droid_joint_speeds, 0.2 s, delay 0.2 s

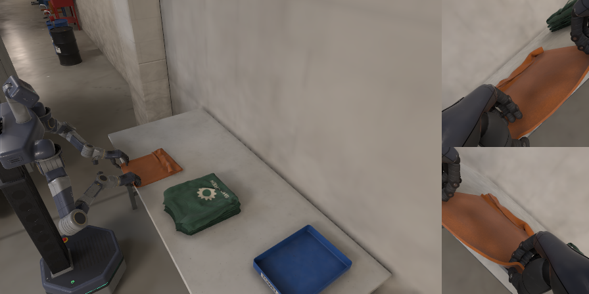R joints 83 52 -132 118 -20 -42 71, 436 -146 13, 39 10 -92, 89 23 40, 0, tips 16 42 119, 21 56 122, 4 56 122, -12 60 122, -28 61 109. L joints 60 47 -127 115 -23 -60 79, 435 66 13, 39 -9 -92, -89 21 -40, 30, tips 15 -15 124, 21 -59 125, 4 -61 125, -12 -59 122, -28 -62 110. Torso joints 550. Base. Camera 216 -1534 1231, 41 70 -59, 86 -51 -1

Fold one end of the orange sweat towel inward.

[0.01, 0.00, -0.01, 0.01, -0.01, 0.00, 0.00, 1.00, -0.002, -0.018, 0.007, 0.000, 0.007, 0.005, -0.001, -0.003, 0.005, 0.000, -0.007, 0.000, 0.005, -0.007, 0.000, -0.01, 0.01, 0.02, 0.00, 0.02, 0.01, 0.00, 1.00, 0.011, -0.137, -0.050, -0.005, 0.071, -0.027, 0.000, 0.042, -0.016, 0.000, 0.007, 0.000, 0.000, 0.010, 0.000, 0.000, 0.000, 0.000, 0.00]
